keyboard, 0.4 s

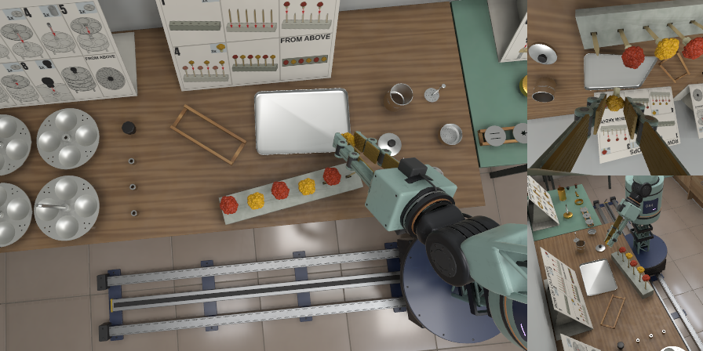R 190 786 177, -32 70 63, -94 -30 -14, 37. Base. Camera 1807, 0 99 13, 100 0 0

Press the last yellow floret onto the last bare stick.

> d20 f4 s38 i14 q2 l7 x4
